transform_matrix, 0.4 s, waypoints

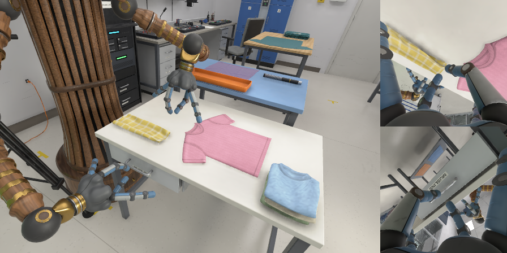R 663 -65 646, -37 89 -26, -10 24 97, 26, tips 0 -23 179, 146 0 158, 0 23 179, -146 0 158. L 572 218 798, 4 -34 -94, -13 93 -34, 17, tips 0 18 179, 146 0 157, 0 -18 179, -146 0 157. Base. Camera 1191 -205 1231, -63 53 -57, 61 79 6
right matrix: -0.925 -0.099 -0.367 0.663 -0.380 0.239 0.894 -0.065 -0.001 0.966 -0.259 0.646; gripper: 0.026; thumb: 0.000 -0.023 0.179; index: 0.146 0.000 0.158; middle: 0.000 0.023 0.179; ring: -0.146 0.000 0.158
left matrix: -0.991 -0.126 0.044 0.572 -0.133 0.932 -0.337 0.218 0.002 -0.340 -0.940 0.798; gripper: 0.017; thumb: 0.000 0.018 0.179; index: 0.146 0.000 0.157; middle: 0.000 -0.018 0.179; ring: -0.146 0.000 0.157
base: 0.000 0.000 0.000

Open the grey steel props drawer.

right matrix: -0.925 -0.099 -0.366 0.662 -0.379 0.242 0.893 -0.058 0.000 0.965 -0.262 0.641
left matrix: -0.991 -0.126 0.044 0.572 -0.133 0.932 -0.338 0.218 0.002 -0.341 -0.940 0.798
